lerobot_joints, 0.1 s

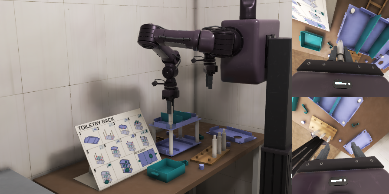R joints 112 57 -109 135 -82 8 -51, 345 -201 356, 0 0 -100, 61 -79 0, 72. L joints 98 22 -115 104 -66 1 1, 430 62 253, 1 0 -100, 18 -98 1, 21. Torso joints 878. Base. Camera -526 1471 685, 61 -77 -20, -79 -62 -3
{"right_j1.pos": 111.7, "right_j2.pos": 56.9, "right_j3.pos": -108.6, "right_j4.pos": 134.8, "right_j5.pos": -81.5, "right_j6.pos": 8.0, "right_j7.pos": -50.9, "right_grip.pos": 65, "left_j1.pos": 98.1, "left_j2.pos": 21.6, "left_j3.pos": -115.1, "left_j4.pos": 103.7, "left_j5.pos": -66.3, "left_j6.pos": 1.4, "left_j7.pos": 1.1, "left_grip.pos": 19, "t1.pos": 878.0, "forward.pos": 0.0, "left.pos": 0.0, "turn_left.pos": 0.0}

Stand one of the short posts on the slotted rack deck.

{"right_j1.pos": 111.7, "right_j2.pos": 56.9, "right_j3.pos": -108.6, "right_j4.pos": 134.8, "right_j5.pos": -81.5, "right_j6.pos": 7.9, "right_j7.pos": -50.9, "right_grip.pos": 65, "left_j1.pos": 97.6, "left_j2.pos": 21.4, "left_j3.pos": -115.3, "left_j4.pos": 103.3, "left_j5.pos": -66.0, "left_j6.pos": 1.1, "left_j7.pos": 1.0, "left_grip.pos": 0, "t1.pos": 878.0, "forward.pos": 0.0, "left.pos": 0.0, "turn_left.pos": 0.0}
